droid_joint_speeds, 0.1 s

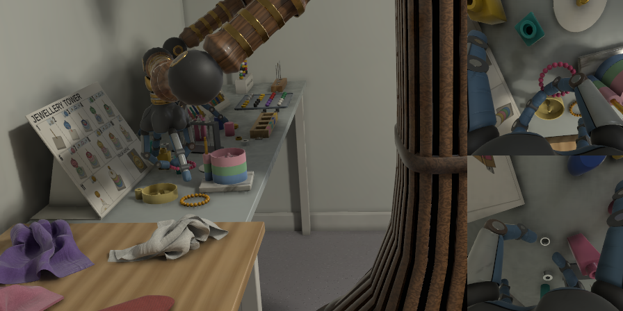R joints 62 80 -118 86 80 -61 -81, 656 -471 24, 0 0 -100, -34 94 0, 50, tips 0 -35 164, 146 0 157, 0 35 164, -146 0 157. L joints 31 56 -96 99 55 -90 102, 594 13 53, 0 0 -100, -86 -52 0, 1, tips 0 11 163, 135 0 167, 0 -10 162, -135 0 166. Torso joints 414. Base. Camera 173 1620 566, 14 -95 -29, -99 -12 -9

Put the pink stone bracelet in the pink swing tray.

[0.00, 0.01, 0.01, 0.02, 0.01, -0.01, 0.00, 0.75, 0.000, 0.000, 0.000, 0.000, 0.000, 0.000, 0.000, 0.000, 0.000, 0.000, 0.000, 0.000, 0.05, 0.31, 0.11, 0.60, 0.22, -0.31, -0.09, 1.00, 0.000, 0.000, 0.000, -0.024, 0.000, 0.020, 0.000, 0.000, 0.000, 0.023, 0.000, 0.019, -0.009, 0.000, 0.000, 0.00]
